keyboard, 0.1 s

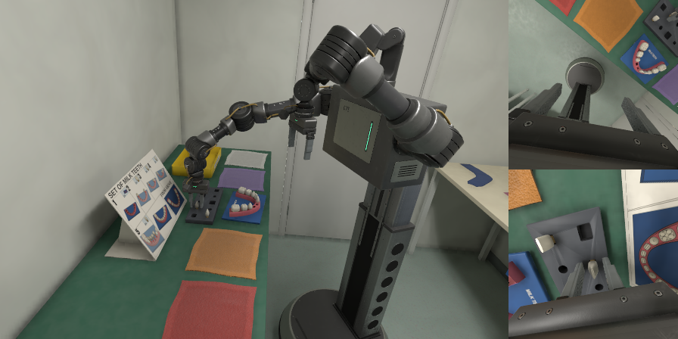R -222 745 1174, 0 100 0, -100 0 6, 34. L 177 375 978, 0 100 0, -33 0 94, 110. Base. Camera 1588, 2 43 90, 100 -6 0

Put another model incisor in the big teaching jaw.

R> x34
